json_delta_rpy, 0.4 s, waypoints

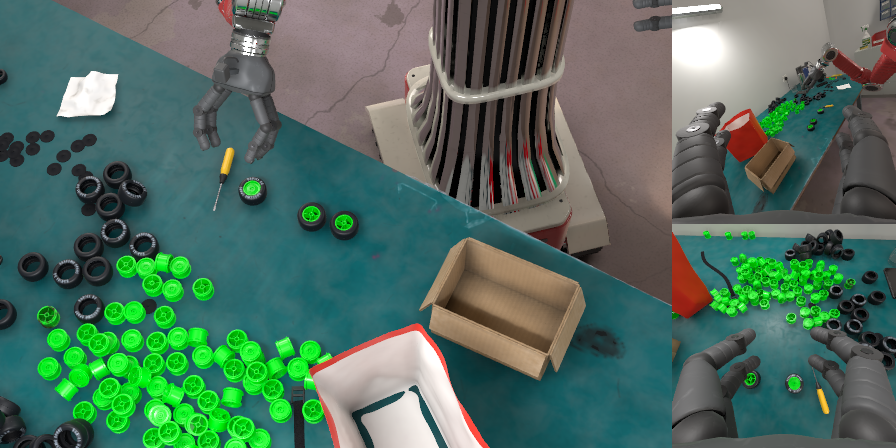R 360 -565 967, 62 -39 -69, -57 -82 -5, 61, tips 18 -39 147, 18 38 147, -18 38 147, -18 -38 147. L 467 54 1152, 0 -100 -7, -91 3 -41, 126, tips 18 74 147, 18 -74 147, -18 -74 147, -18 74 147. Camera 1237 -503 2241, -48 4 -88, 22 97 -7

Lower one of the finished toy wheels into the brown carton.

{"right": {"position": {"x": -32.1, "y": 11.3, "z": -94.0}, "rotation": {"roll": 3.4, "pitch": 8.3, "yaw": -5.7}, "grip": 0.50, "thumb": {"thumb_x": 0.0, "thumb_y": -0.6, "thumb_z": 0.1}, "index": {"index_x": 0.0, "index_y": 1.9, "index_z": 0.3}, "middle": {"middle_x": 0.0, "middle_y": 1.9, "middle_z": 0.3}, "ring": {"ring_x": 0.0, "ring_y": -1.9, "ring_z": 0.3}}, "left": {"position": {"x": -0.2, "y": 0.2, "z": -0.3}}}
